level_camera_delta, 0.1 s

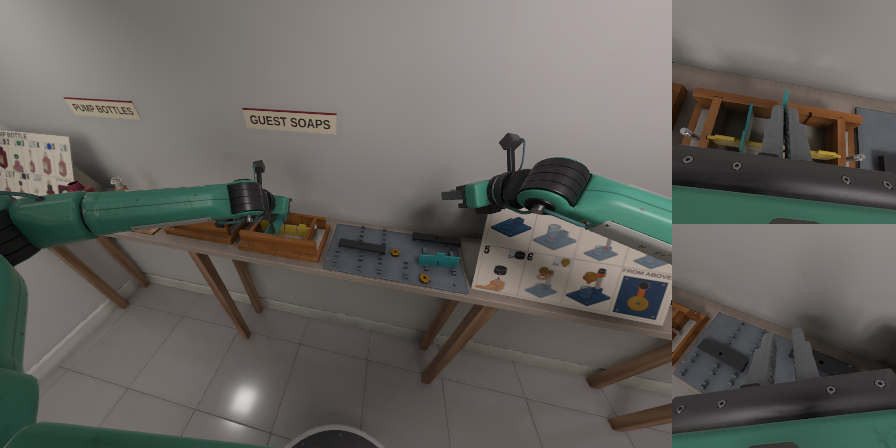R 289 309 476, -29 57 77, 94 0 35, 18. L -166 413 570, 16 64 75, 98 0 -21, 3. Base. Camera 1351, 0 65 76, 100 0 0

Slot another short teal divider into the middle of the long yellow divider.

L500502500500501500497 B500500500
